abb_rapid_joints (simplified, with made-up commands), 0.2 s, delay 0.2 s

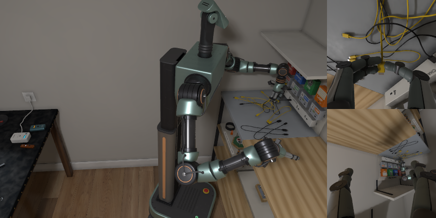R joints 11 40 121 86 -80 -127, 477 -176 286, 30 76 -58, -93 36 0, 126, tips 0 -75 146, 12 74 147, -12 74 147. L joints 7 53 91 55 -93 -120, 458 504 97, 8 -4 -100, 52 86 0, 7, tips 0 14 129, 12 -8 129, -12 -13 131. Torso joints 799. Base. Camera 324 -1097 1096, -32 73 -60, 91 40 0
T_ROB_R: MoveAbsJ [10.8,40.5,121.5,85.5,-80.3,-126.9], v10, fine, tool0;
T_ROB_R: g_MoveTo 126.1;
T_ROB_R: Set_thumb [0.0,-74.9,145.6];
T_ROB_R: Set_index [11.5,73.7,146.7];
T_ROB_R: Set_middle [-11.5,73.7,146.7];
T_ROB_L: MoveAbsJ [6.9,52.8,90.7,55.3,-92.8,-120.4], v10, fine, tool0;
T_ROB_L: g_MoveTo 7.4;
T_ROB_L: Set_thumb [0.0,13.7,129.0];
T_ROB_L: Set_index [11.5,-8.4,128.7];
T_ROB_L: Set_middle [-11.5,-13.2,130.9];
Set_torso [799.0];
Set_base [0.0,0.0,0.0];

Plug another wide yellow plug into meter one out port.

T_ROB_R: MoveAbsJ [10.8,40.4,121.5,85.5,-80.4,-126.9], v10, fine, tool0;
T_ROB_R: Set_index [11.5,73.6,146.8];
T_ROB_R: Set_middle [-11.5,73.6,146.8];
T_ROB_L: MoveAbsJ [14.5,53.6,81.7,52.4,-92.7,-91.0], v200, fine, tool0;
T_ROB_L: g_MoveTo 0.0;
T_ROB_L: Set_thumb [0.0,-5.2,114.9];
T_ROB_L: Set_index [11.5,5.4,120.3];
T_ROB_L: Set_middle [-11.5,5.8,119.8];
Set_base [0.0,0.2,0.0];
